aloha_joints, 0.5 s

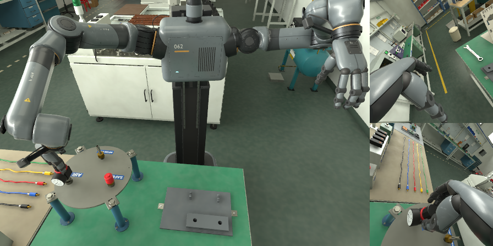R joints 100 74 -119 69 -85 99 -43, 531 -471 256, 0 0 -100, -66 -75 0, 42, tips 16 17 124, 26 76 125, 6 76 124, -13 41 67. L joints 19 92 14 125 87 -87 40, 498 340 471, 0 0 -100, -100 0 0, 96, tips 17 13 122, 29 -106 123, 6 -107 125, -18 -107 121. Torso joints 716. Base. Camera 989 -85 802, -76 3 -65, 5 100 -1
[0.340, 1.599, 0.243, 2.175, 1.512, -1.521, 0.704, 1.00, 0.017, 0.013, 0.122, 0.029, -0.106, 0.123, 0.006, -0.107, 0.125, -0.018, -0.107, 0.121, 1.749, 1.296, -2.069, 1.200, -1.482, 1.725, -0.755, 0.44, 0.016, 0.017, 0.124, 0.026, 0.076, 0.125, 0.006, 0.076, 0.124, -0.013, 0.041, 0.067, 0.716, 0.000, 0.000, 0.000]

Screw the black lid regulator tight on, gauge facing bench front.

[0.339, 1.598, 0.245, 2.176, 1.512, -1.522, 0.704, 1.00, 0.017, 0.013, 0.122, 0.029, -0.106, 0.123, 0.006, -0.107, 0.125, -0.018, -0.107, 0.121, 1.876, 1.628, -2.078, 1.684, -1.892, 1.307, -1.406, 0.45, 0.017, 0.017, 0.124, 0.026, 0.077, 0.125, 0.006, 0.077, 0.124, -0.013, 0.041, 0.067, 0.716, 0.000, 0.000, 0.000]
